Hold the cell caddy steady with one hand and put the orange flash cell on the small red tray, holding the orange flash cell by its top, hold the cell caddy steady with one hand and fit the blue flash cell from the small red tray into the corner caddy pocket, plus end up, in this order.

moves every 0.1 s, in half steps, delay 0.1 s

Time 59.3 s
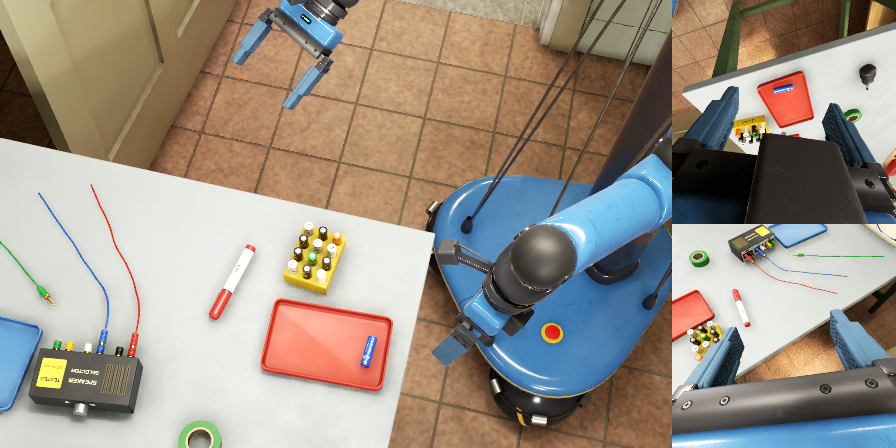C563 R476796460438556444426483565094e584781522 L547810368471596497441480422094e623781417

hold
R504500489503500497500 L491506514498508499500
R510502474508498495500 L475516538493522497500
R513504458517496489500 L461524558486540497500
R516506446523496483500 L449528573479556499460
R519506439527494478500 L444530582477566500460
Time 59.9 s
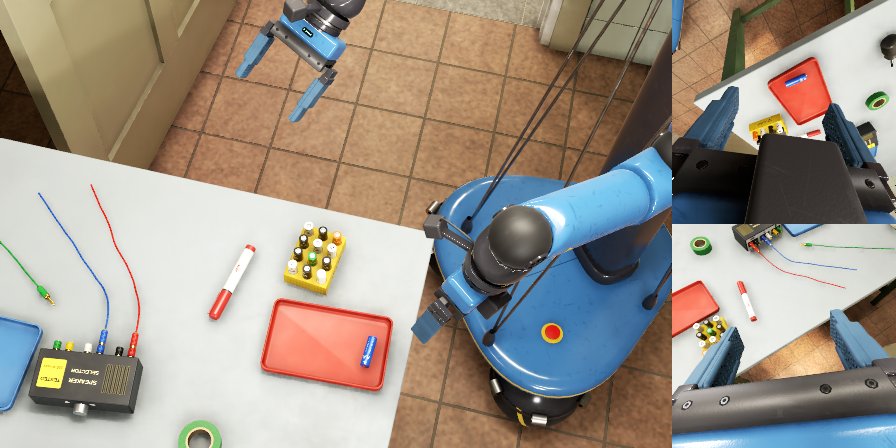C563 R478796453443564449424482562094e581781520 L541814378472596496424475439094e623781419

R523506434533492474500 L443530583474572501460
R524506430536490471500 L445528580468578505460
R525506428537490469500 L445528578465580508460
R525506428537488469500 L446528576462578511467
R524504430535488468500 L449528573456578514500
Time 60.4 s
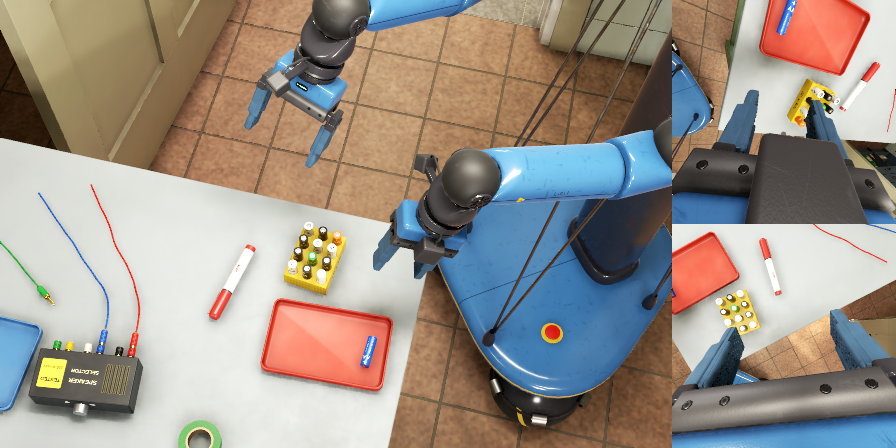C563 R485799434467590471414485550094e564773502 L525823400464593489407465513050e623781423

R524504430533488469500 L453528570451576516500
R526504431528486472500 L453530568446574518500
R524502434522488476500 L456532560444570520500
R522502442518492481500 L463534553441562521500
R519502449511494487500 L475534540448550519500
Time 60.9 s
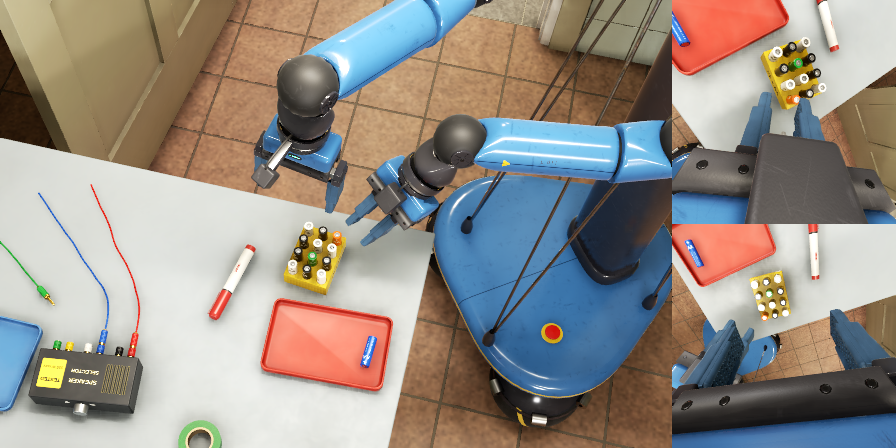C563 R491800415494600495407496536094e549754478 L512831418440577479446480582028e627781426

R513502460507496492500 L485534524460536515500
R509502476504498495500 L491526512474520512500
R503500491501498498500
L500500500499502502500
hold
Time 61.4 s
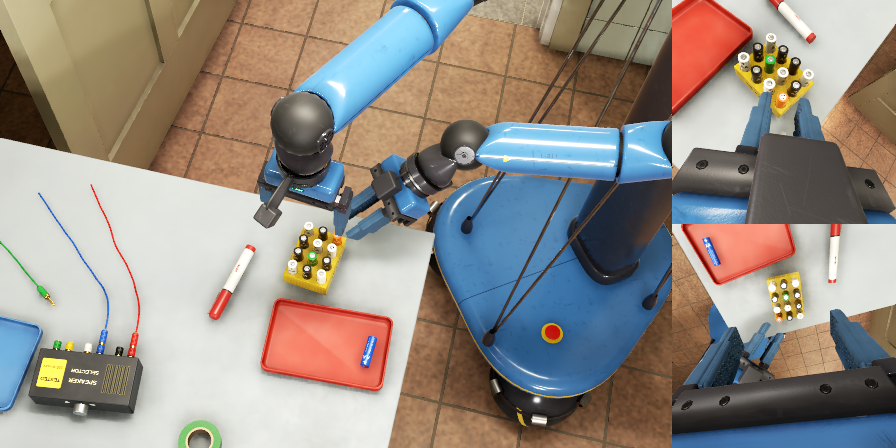C563 R494801407500600500406500533094e545742469 L509838423427564476468500595028e629781426

hold
R500502500
R500506500
R500510500e500510500 Le502512501
R500514500e500520500 L500498500e504520500
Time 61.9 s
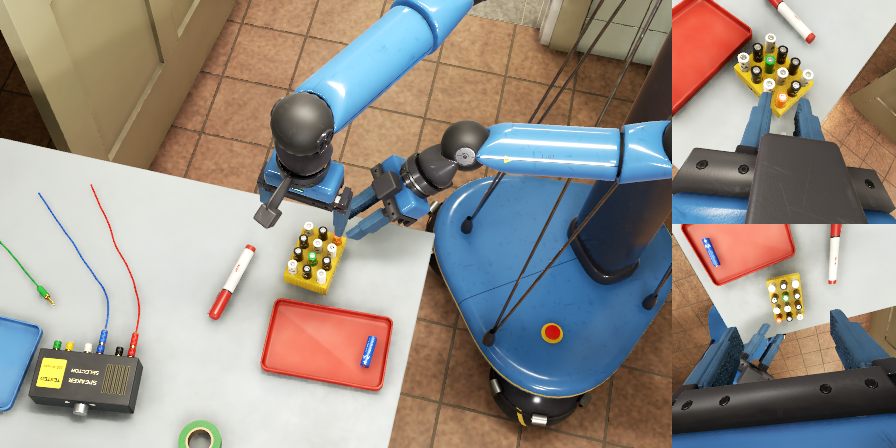C563 R493802407500600500406500533094e545742469 L509838423427564476469500595028e629782426

R500518500e500524500 Le504524500
R500522500e500524500 Le504524500
R502526501e500528500 Le504528500
R502530501e500532500 Le504532500
R500534500e500536500 Le504536500
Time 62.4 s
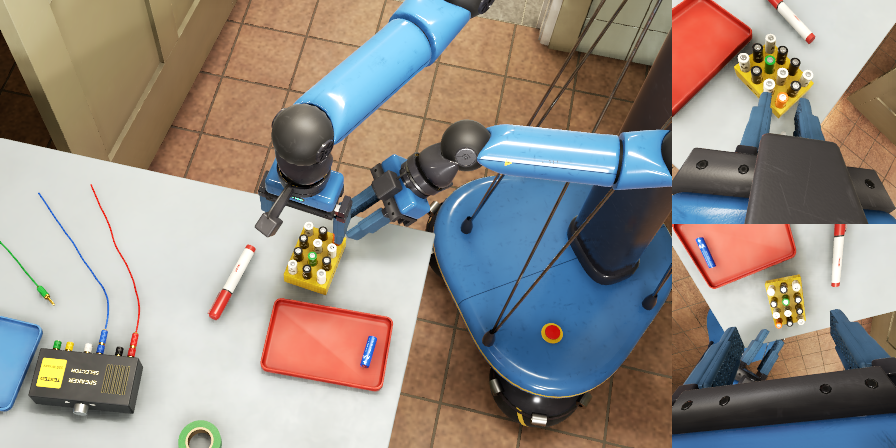C563 R494808407500600500406500533094e545749469 L509838423427564476468500595028e630788426

R500538500e500538500 L500498500e503540499
R500538500e500540500 Le502540501
R500540500e500540500 Le500540500
R500542500e500540500 Le500540500
R500542500e500540500 Le497540501
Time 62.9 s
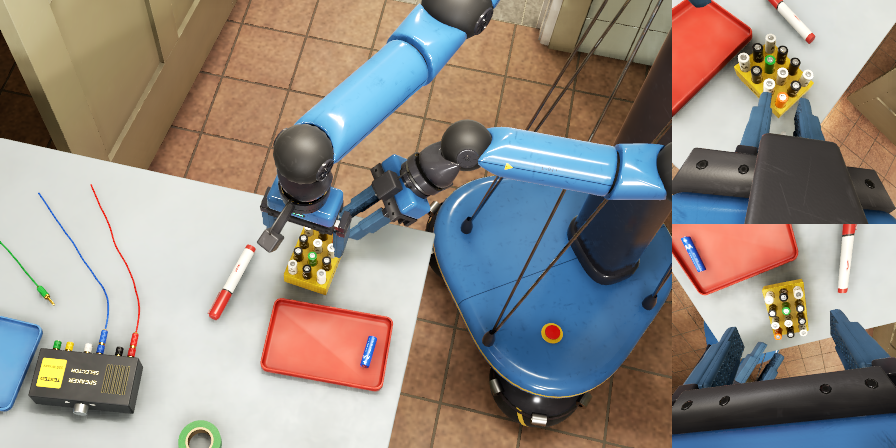C563 R494819407500600500406500533094e545760469 L509838423427564476469500595028e631799426

R500540500e500540500 Le497540501
R500540500e500540500 Le496540500
R502540501e500540500 Le496540500
R502536501e500540500 Le493540502
R500534500e500540500 Le493540502
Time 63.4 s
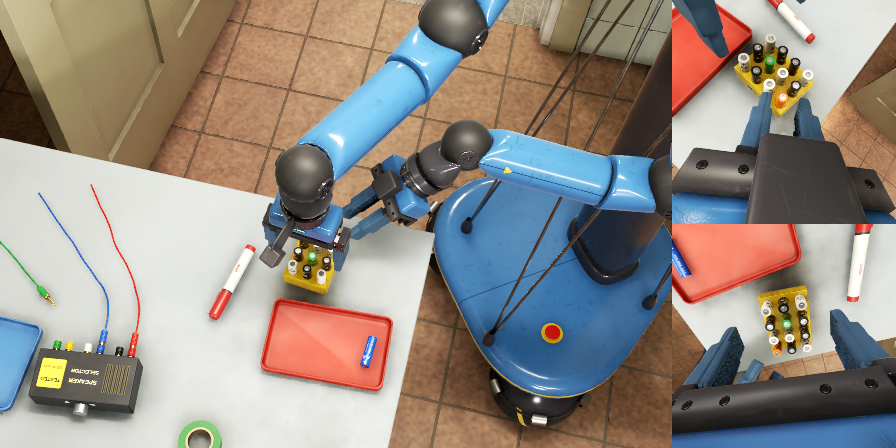C563 R494831407500600500406500533094e545771469 L509838423427564476469500595028e630810426

R500532500e500536500 Le493536502
R500528500e500530500 L500500500e493530502
R500522500e500524500 Le493524502
R500518500e500520500 L502502501e496520500
R500514500e500514500 Le496514500
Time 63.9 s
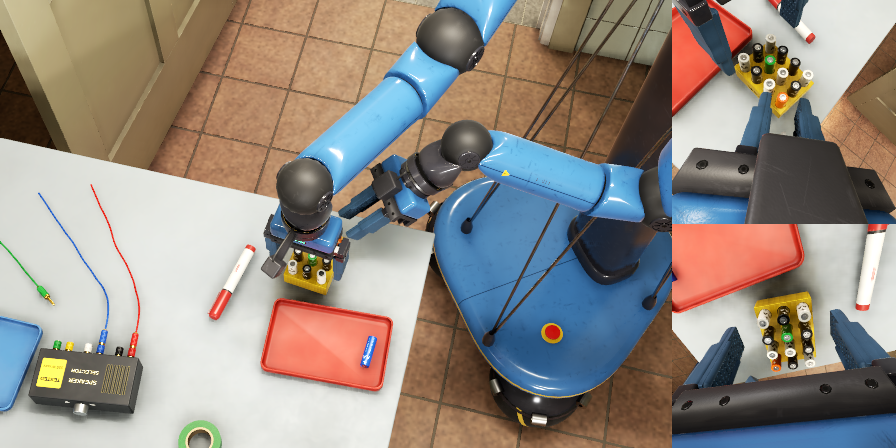C563 R493839407500600500406500533094e545780469 L509838423427564476469500595028e629819426

R502510501e500510500
hold
hold
R500518500 L491502497498500499495
R499536502 L483506494
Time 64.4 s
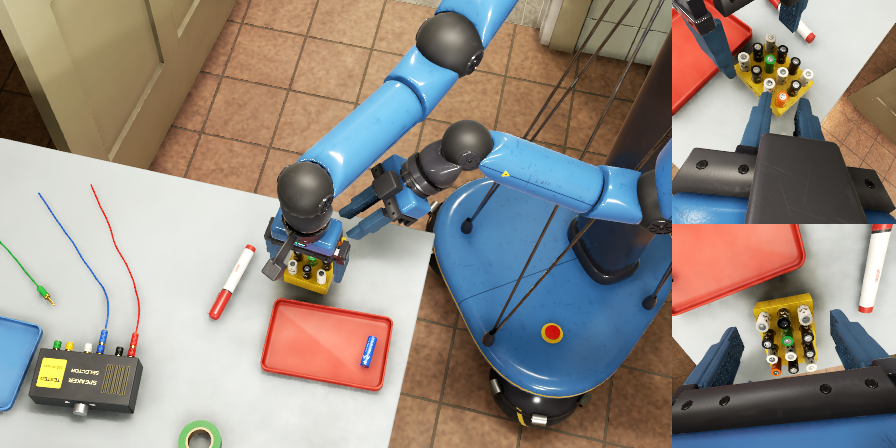C563 R494841407500600500406500533094e545782469 L509838423427564476469500595028e628821427

R499546502 L483514494
R500548500500502500488 L489522496
R500540500 L494524498
R502530501500500500464 L500522500
R502516501 L503520499
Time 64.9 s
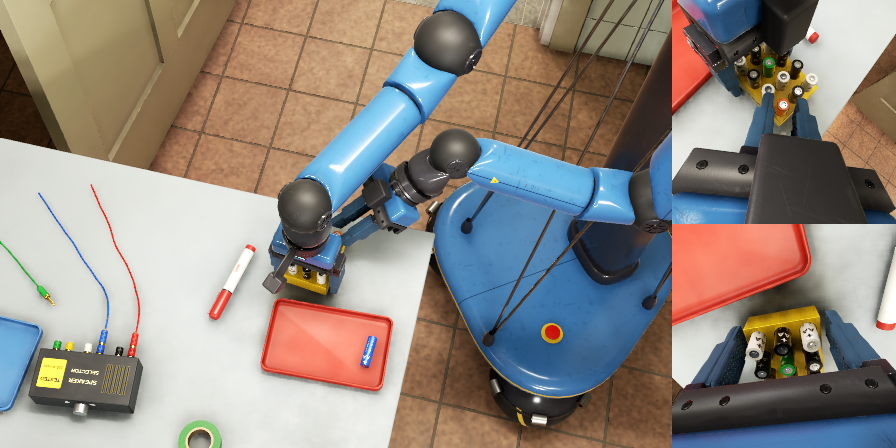C563 R493853408500600500406500534077e544781468 L505843422427564476468500595023e626821427

L502516501
L500510500
hold
hold
L500500500500500500477
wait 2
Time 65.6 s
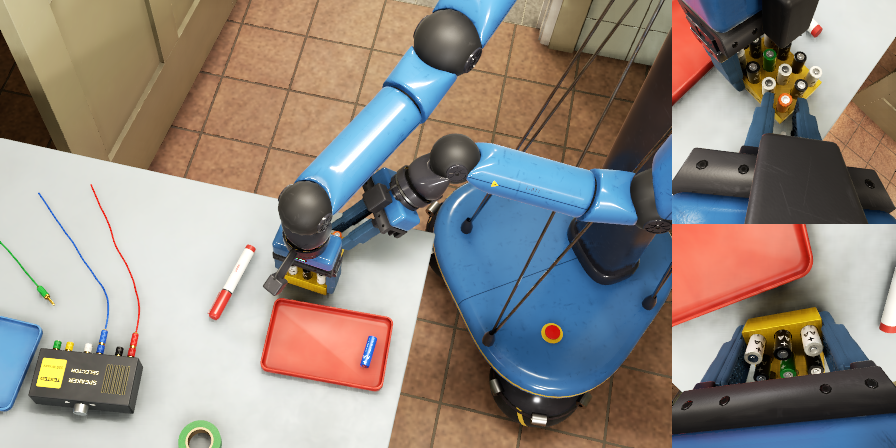C563 R494853408500600500406500534072e544780467 L506846422427564476468500595023e627821427

hold
hold
hold
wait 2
L500482500
L501466498
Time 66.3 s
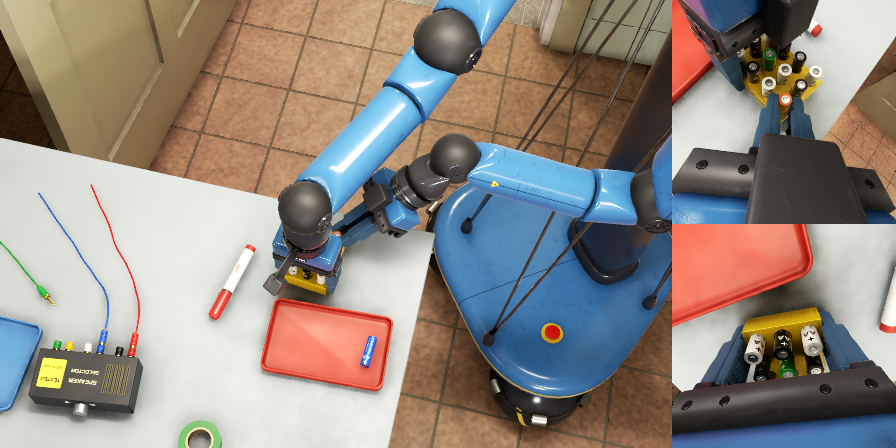C563 R494853408500600500406500534072e544780467 L506846422427564476468500595013e627821427

L503460493502502501500
L508464484502504505500
L525476456501506509500
L538488431502510511500
L542496411504514512500
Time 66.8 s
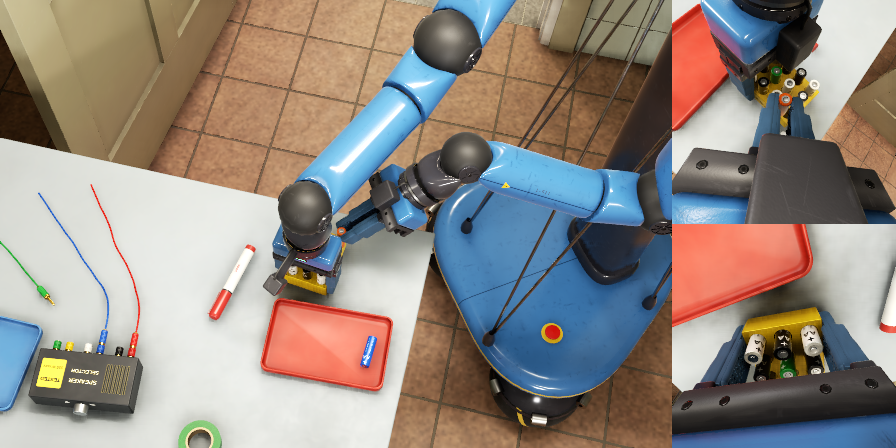C563 R494853408500600500406500534071e544780467 L508837417424562479472498596013e630821426

L534502397503514510500
L508506392499514504500
L480508394496514499500
L454508412495510492500
L441510435494508487500
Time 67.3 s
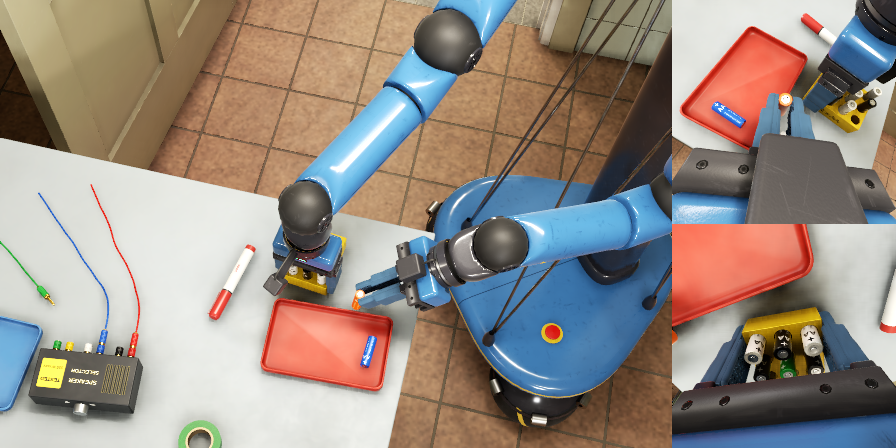C563 R494853408500600500406500534071e544780467 L513837390419557491486495599013e632821426

L450518462494506487500
L468522482495504490500
L485514494
hold
hold
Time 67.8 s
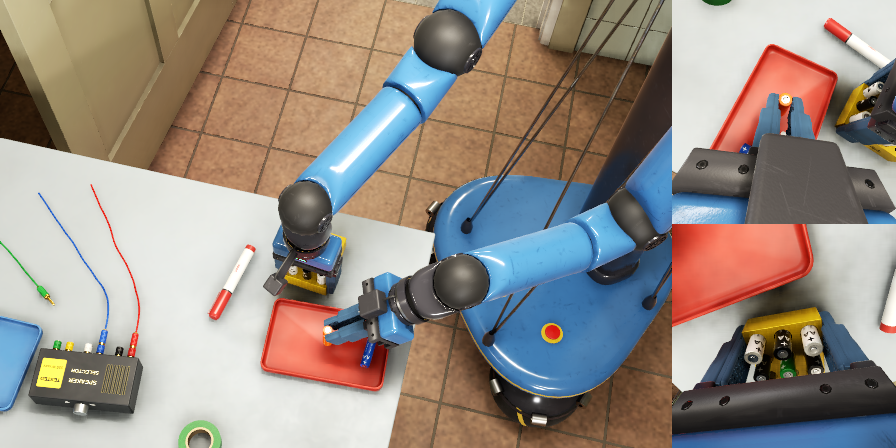C563 R494853408500600500406500534071e544780467 L502842380424564492490501600013e618820418

L500510500
L500522500
L500520500
L500512500500500500515
L500506500
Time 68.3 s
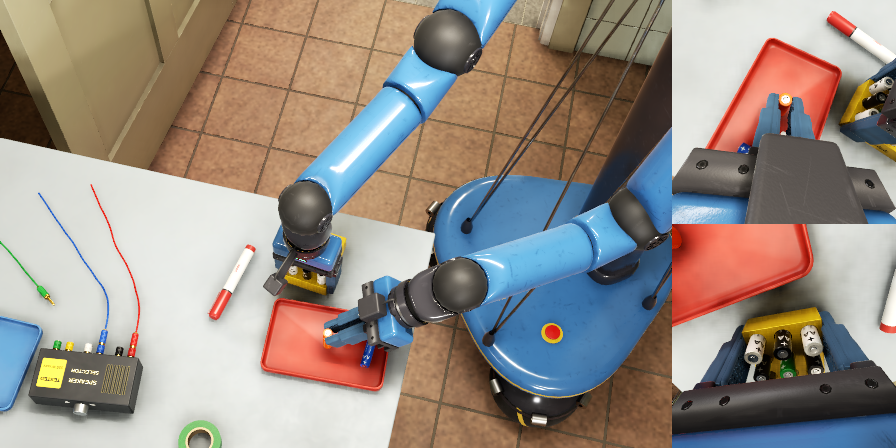C563 R494853408500600500406500534071e544780467 L502845380424564492490501600013e618820419

hold
hold
hold
hold
hold
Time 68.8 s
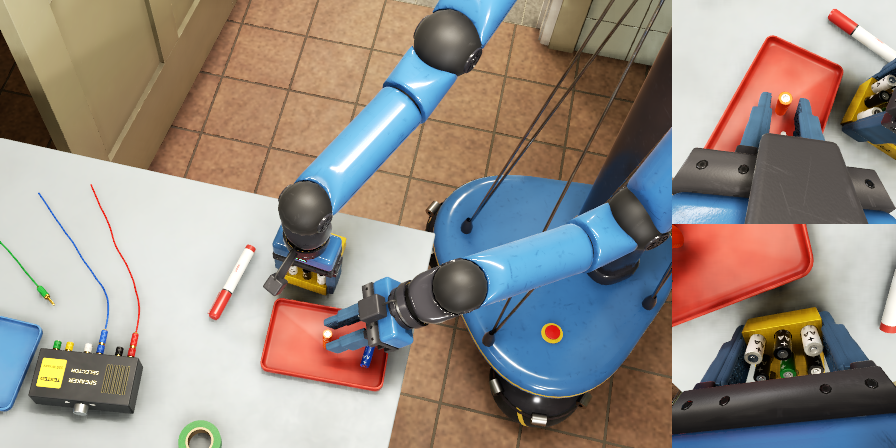C563 R494853408500600500406500534071e544780467 L503846380424564492490501600028e618820419

hold
L498472499
L500448500503498497500
L505456498514488486500
L508476495529478474495
L512488492536472466500
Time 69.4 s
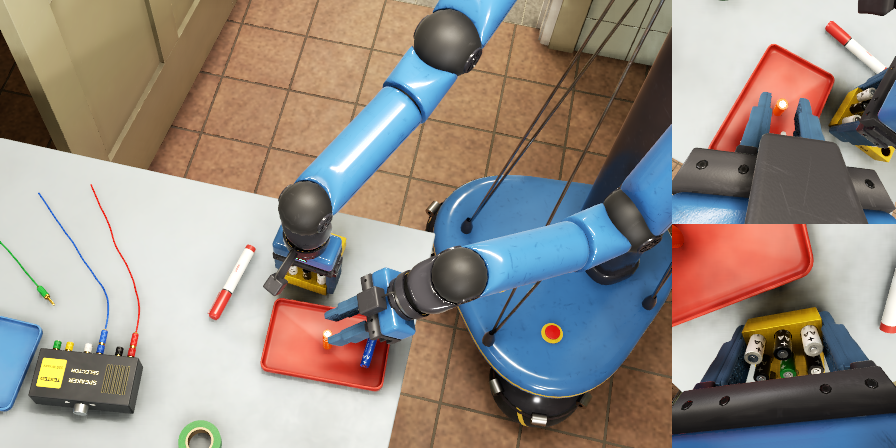C563 R494853408500600500406500534071e544780467 L503837379429570493484494599028e615819417

L517498489537468463500
L519504488537466463500
L521508489535464462500
L520510486534464461500
L520512486531464462500
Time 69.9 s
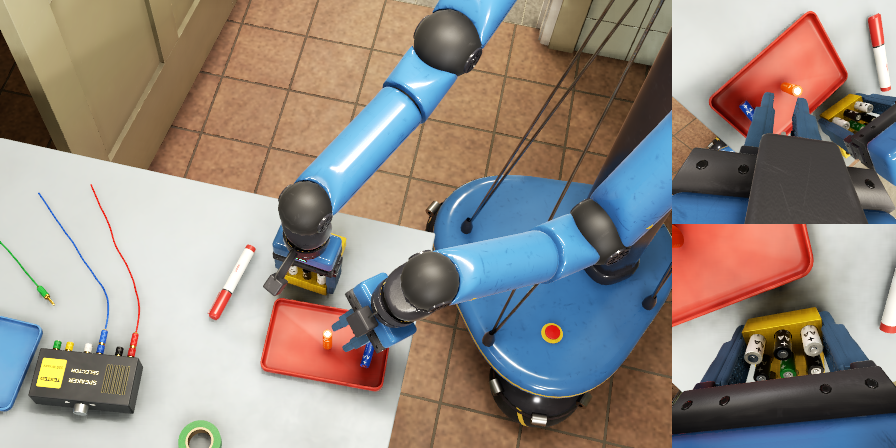C563 R494853408500600500406500534071e544780467 L508838376458591503448473581023e601814409

L519514488529462462500
L521516491528462459500
L519516490526462459500
L519518490524464458500
L516520491521468461500
